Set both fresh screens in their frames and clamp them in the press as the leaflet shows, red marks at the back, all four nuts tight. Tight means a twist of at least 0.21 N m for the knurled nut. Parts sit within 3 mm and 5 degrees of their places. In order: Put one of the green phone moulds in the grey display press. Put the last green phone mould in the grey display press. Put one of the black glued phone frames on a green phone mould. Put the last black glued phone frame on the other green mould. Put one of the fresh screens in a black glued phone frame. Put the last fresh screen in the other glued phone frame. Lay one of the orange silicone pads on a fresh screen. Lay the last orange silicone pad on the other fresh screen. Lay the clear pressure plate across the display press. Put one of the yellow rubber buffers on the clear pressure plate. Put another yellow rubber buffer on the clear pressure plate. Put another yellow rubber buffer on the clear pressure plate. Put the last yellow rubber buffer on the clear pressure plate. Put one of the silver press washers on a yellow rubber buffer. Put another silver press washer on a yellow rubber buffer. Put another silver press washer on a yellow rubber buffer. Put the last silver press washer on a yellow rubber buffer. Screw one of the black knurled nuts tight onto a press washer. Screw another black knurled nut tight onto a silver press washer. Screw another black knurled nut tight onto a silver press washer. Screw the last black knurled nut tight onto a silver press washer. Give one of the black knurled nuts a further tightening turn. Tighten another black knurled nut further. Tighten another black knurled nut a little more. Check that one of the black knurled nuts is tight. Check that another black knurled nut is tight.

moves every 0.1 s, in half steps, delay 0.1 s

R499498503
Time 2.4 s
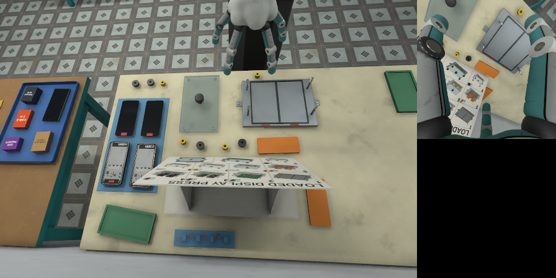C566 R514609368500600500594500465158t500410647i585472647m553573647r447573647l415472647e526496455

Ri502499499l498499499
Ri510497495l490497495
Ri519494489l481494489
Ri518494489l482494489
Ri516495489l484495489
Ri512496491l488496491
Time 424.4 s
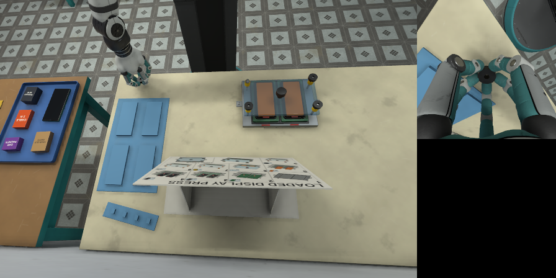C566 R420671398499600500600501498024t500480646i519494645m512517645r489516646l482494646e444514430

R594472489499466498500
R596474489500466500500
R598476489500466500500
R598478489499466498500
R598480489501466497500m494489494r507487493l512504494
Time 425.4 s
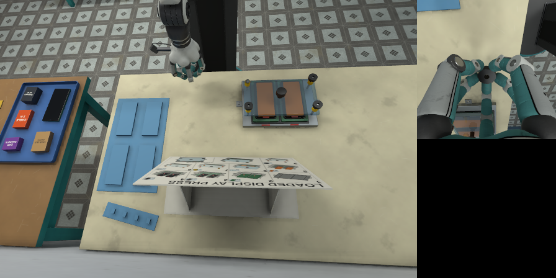C566 R471660392499600500582501557024t500480646i519494645m512516645r488516646l482494646e476504433

R599486486499466498500
R599488486499464498500
R597488487501464497500
R595490488501466497500
R591492488501468497500
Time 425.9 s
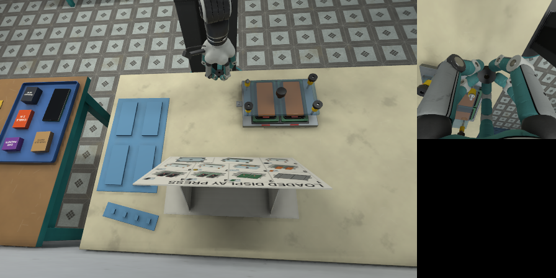C566 R501657388499600500556501583024t500480646i519494645m512516645r488516646l482494646e489504434

R580496489501472497500
R566498492499476498500
R549502494499482498500
R532506496501488497500
R515504499
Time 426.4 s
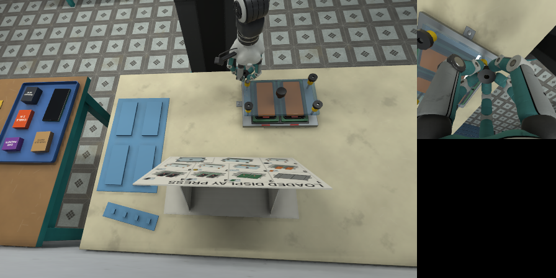C566 R517657385499600500539500592024t500480646i519494645m512516645r488516646l482494646e497507433

R503500501499498498500
Rt500511494i489504494r506486493l512504493
hold
hold
hold
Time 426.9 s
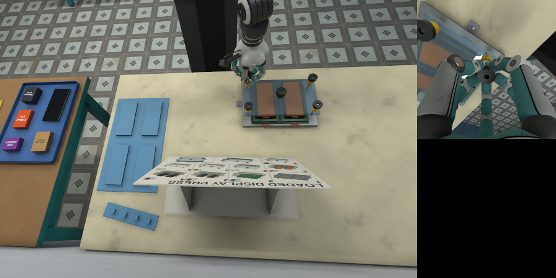C566 R518658385500600500537500593024t500480646i519494645m512516645r488516646l482494646e497507432

R496498502
hold
R496498502
hold
hold
R498506501
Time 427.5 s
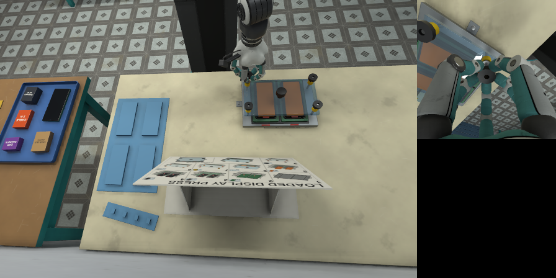C566 R518658385500600500538500593024t500480646i519494645m512516645r488516646l482494646e497507432

R498514501
R498516501
R498512501
R497510504
R497508504
